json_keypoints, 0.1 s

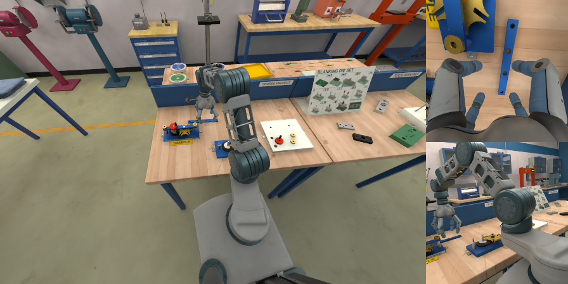R 662 18 62, -1 0 -100, 65 -76 0, 88, tips 0 -53 158, 53 0 157, 0 54 158, -54 0 158. Base. Camera 11 145 685, 58 -15 -80, -25 -97 0
{"arm": {"points": [662.8, 18.2, 182.3, 626.6, 58.8, 62.5, 696.5, -23.5, 62.2], "thumb": [0.0, -53.1, 157.7], "index": [53.3, 0.0, 157.5], "middle": [0.0, 53.9, 157.6], "ring": [-53.5, 0.0, 157.5]}, "base": [0.0, 0.0, 0.000]}

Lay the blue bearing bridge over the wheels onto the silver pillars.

{"arm": {"points": [678.3, 25.6, 179.2, 647.1, 70.0, 59.3, 709.5, -18.2, 59.1], "thumb": [0.0, -53.0, 157.8], "index": [53.1, 0.0, 157.5], "middle": [0.0, 53.8, 157.6], "ring": [-53.9, 0.0, 157.5]}}
